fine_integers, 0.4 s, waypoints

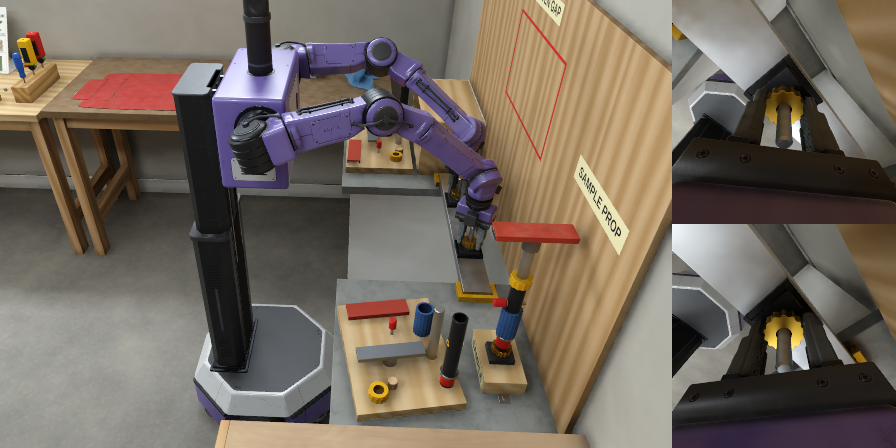R 617 -122 860, 0 1 -100, 87 -50 -1, 43. L 618 119 861, 0 0 -100, 64 -76 0, 40. Base. Camera 283 -1321 1808, -2 80 -60, 100 4 1
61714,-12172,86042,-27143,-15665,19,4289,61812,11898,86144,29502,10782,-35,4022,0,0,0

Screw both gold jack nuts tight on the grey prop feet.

61677,-12212,86116,-27210,-15706,87,5289,61829,11901,86225,29506,10797,-26,5322,4,0,-3
